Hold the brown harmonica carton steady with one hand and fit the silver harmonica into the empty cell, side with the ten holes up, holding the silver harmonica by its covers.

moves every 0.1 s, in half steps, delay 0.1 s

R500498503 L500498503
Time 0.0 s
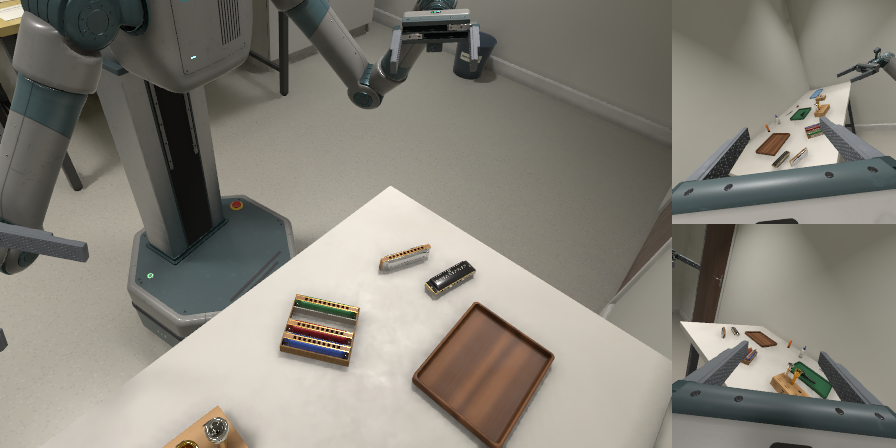C546 R431603317599507488490476403128e361661382 L550590434483507402403519518128e535657536

R506496505500498503500 L499498502
R517494511501498506494 L498500499
R538490520502494514500 L495502496503500500500
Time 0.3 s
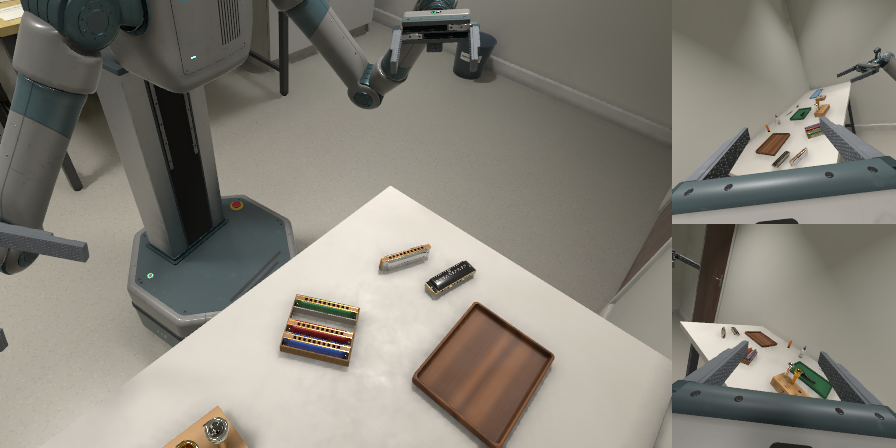C546 R432603317599507488490477403128e361661382 L550590434483507402403519518128e535657536

R563488530502490522494 L495504493504500501500
R587486542505484529500 L493506489507500501500
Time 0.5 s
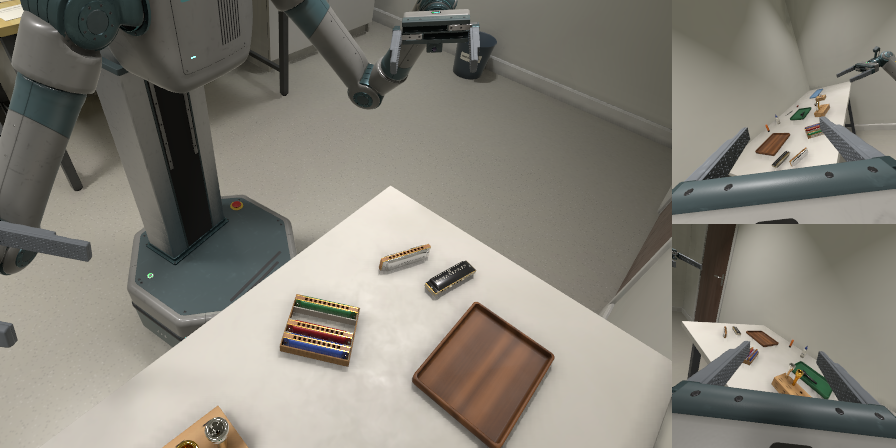C546 R434603318599510489492477403122e360660380 L550590434483508402403519518128e535657536

R607486555508480535493 L491508485507500501500
R620488565510478539500 L488512480509500502500
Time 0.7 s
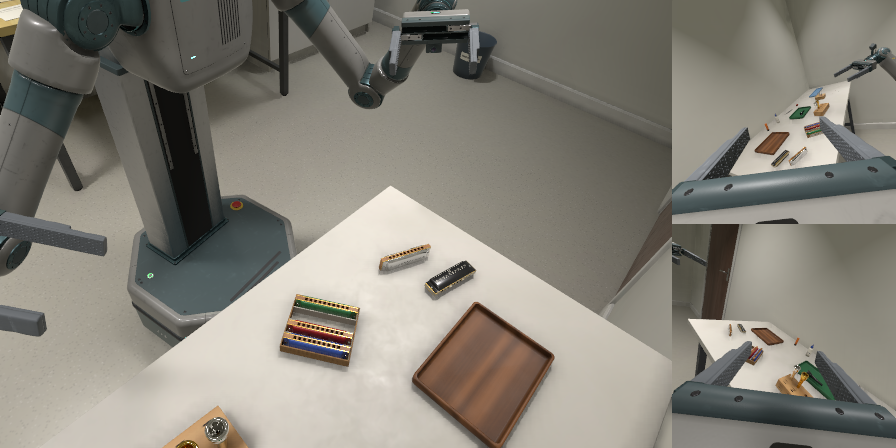C546 R440602321598517493497477403116e359657376 L550591433483509402403518518128e536657536

R624490572513478538493 L486514476512500502500
R626496576514478540500 L484516469513500503500
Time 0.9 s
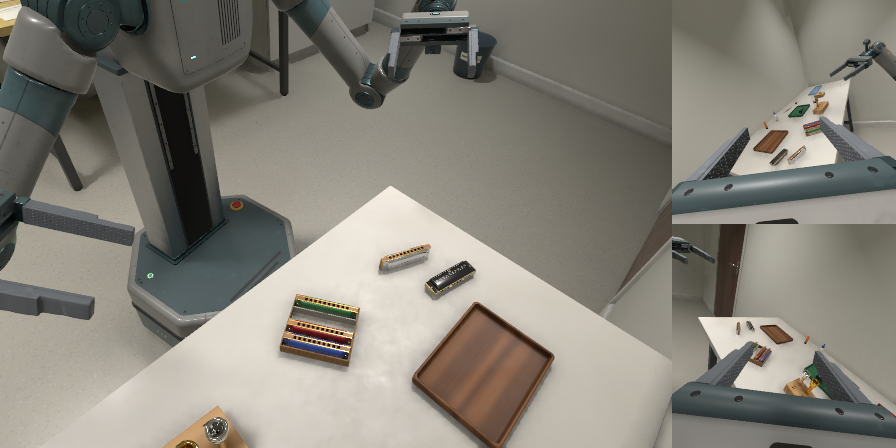C546 R449601325596527499505480402109e357650368 L549592431483511402403518519128e536656535

R625502577516480538494 L482518465514498501500
R619512575514482537500e529386397 L480522461517498501500
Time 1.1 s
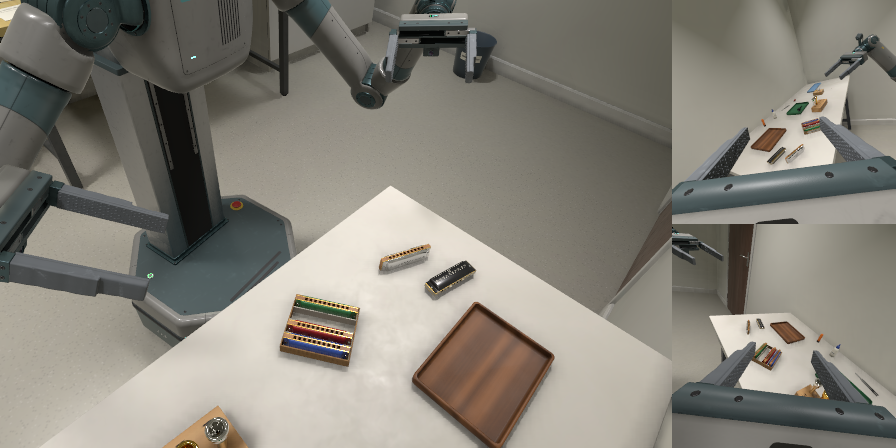C546 R460600331593537506513485402102e357642360 L548593429483515403403517519128e538655533

R613518573512484533495e540392406 L479526460519498502500
R603520570507486529500e548402418 L478526457520500503500
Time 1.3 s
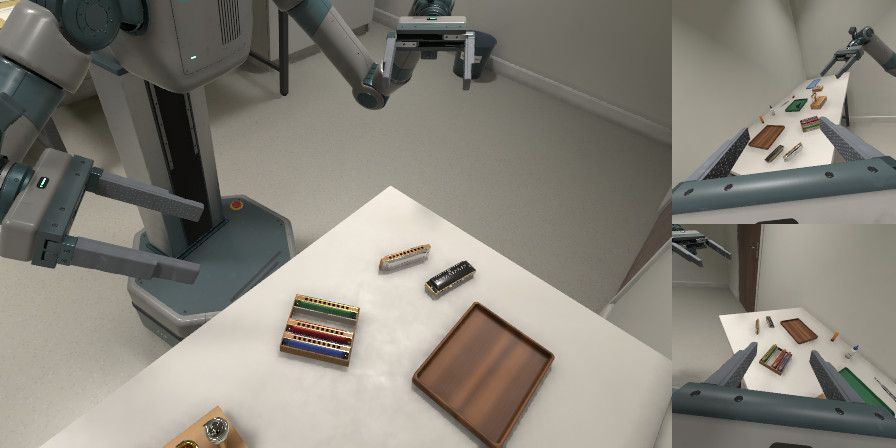C546 R470601336587547513519491402096e359632351 L546595426483519403403515519128e539654531

R595524564507488526495e558414428 L477528456520500503500
R590526560503490525500e577434439 L478528457520498503500
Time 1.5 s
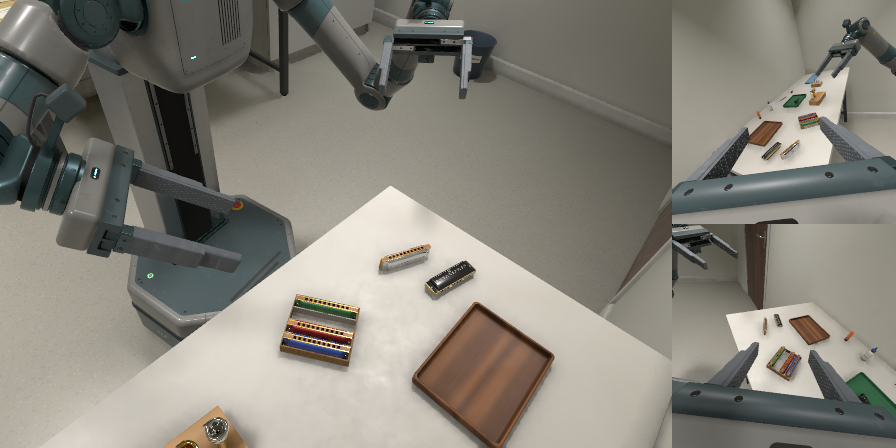C546 R479603342582554518524496403091e362624344 L545597422484524404403513520128e540653528

R592532558503490525493e601460448 L477530458520498503500
R598538560500490526500e633486458 L477530458520498503500
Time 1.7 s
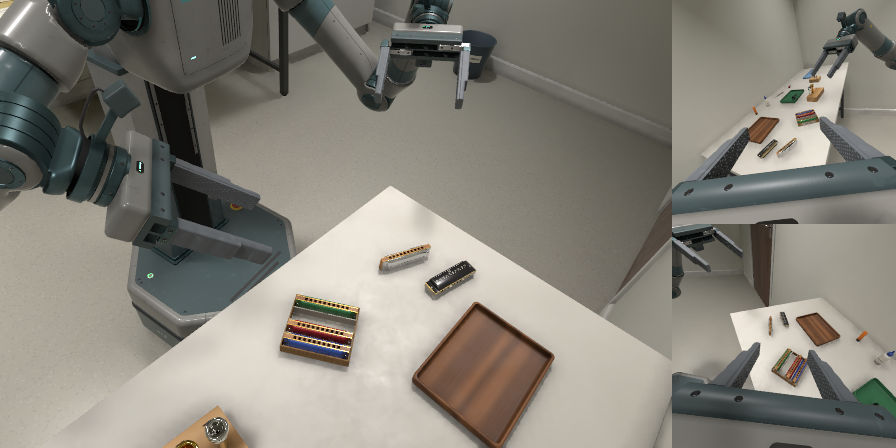C546 R486605346578560521527499404086e368618339 L543600418483529406403511521128e541652525

R605546564497492526494e657506470 L476530460520498503500
R611552566493492528500 L476528460519498502500
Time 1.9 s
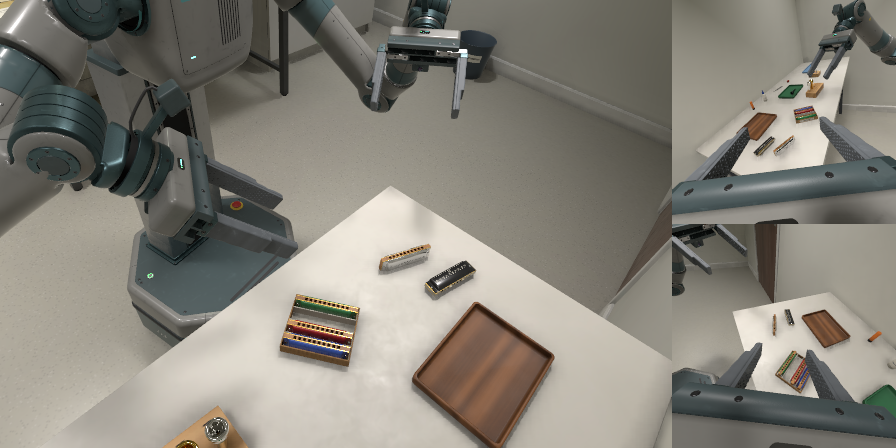C546 R493608351572565524530501405079e377616335 L541602415484534407403509521128e542651522

R614556569490492528493 L476530460520500503500
R615558567487492528500 L477528461519500502500
